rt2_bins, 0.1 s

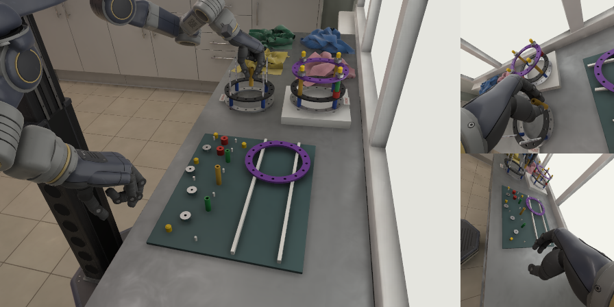R 368 -374 217, 0 0 -100, 57 82 0, 33, tips 14 23 125, 24 71 125, 6 71 126, -10 40 66, -21 39 59. L 475 258 170, 0 0 -100, -90 -43 0, 4, tips 14 -36 124, 24 -54 126, 6 -56 125, -10 -42 56, -22 -41 51. Base. Camera 675 -721 641, -22 76 -62, 97 24 -4

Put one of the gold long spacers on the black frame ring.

0 128 128 128 128 128 128 169 128 128 128 128 128 128 128 128 128 128 128 128 128 128 128 130 146 132 128 128 130 255 128 130 129 128 128 128 128 128 128 128 127 127 128 128 128 128 128 128
